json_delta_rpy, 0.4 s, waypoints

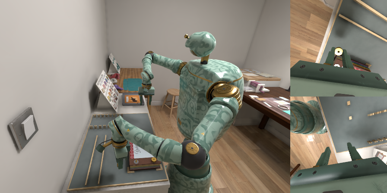R 358 -173 971, 0 0 -100, 100 1 0, 54. L 532 268 885, 1 1 -100, 21 -98 0, 23. Base. Camera 504 763 1462, -13 -90 -42, -99 13 5

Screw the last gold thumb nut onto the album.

{"right": {"position": {"x": 0.0, "y": -0.2, "z": 0.2}}, "left": {"position": {"x": -56.7, "y": -8.7, "z": 32.0}, "rotation": {"roll": -0.2, "pitch": 0.8, "yaw": 45.6}, "grip": 0.00}, "base": {"forward": 0.3, "left": 0.1, "turn_left": 0.0}}
